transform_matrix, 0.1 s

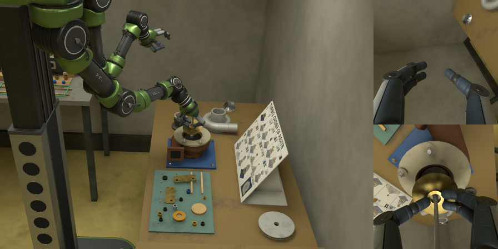R 488 271 155, 17 29 -94, -87 50 0, 19, tips 0 -18 129, 12 18 131, -12 18 131. L 341 601 429, 64 67 -38, -39 -15 -91, 35, tips 0 26 145, 12 -25 146, -12 -26 147. Base. Camera 423 -1363 1184, 2 85 -53, 100 0 4
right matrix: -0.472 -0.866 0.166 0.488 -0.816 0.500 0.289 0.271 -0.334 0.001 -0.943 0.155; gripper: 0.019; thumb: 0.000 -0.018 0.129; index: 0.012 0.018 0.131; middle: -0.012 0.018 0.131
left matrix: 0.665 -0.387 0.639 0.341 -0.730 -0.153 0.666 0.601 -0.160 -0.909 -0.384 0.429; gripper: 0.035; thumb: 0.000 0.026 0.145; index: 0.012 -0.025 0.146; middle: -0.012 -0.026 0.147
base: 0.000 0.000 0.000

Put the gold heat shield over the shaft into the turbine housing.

right matrix: -0.471 -0.866 0.169 0.489 -0.813 0.500 0.296 0.271 -0.341 0.002 -0.940 0.131; gripper: 0.005; thumb: 0.000 -0.005 0.122; index: 0.012 0.008 0.126; middle: -0.012 0.008 0.126
left matrix: 0.665 -0.387 0.639 0.341 -0.730 -0.153 0.666 0.601 -0.160 -0.909 -0.385 0.428; middle: -0.012 -0.026 0.146
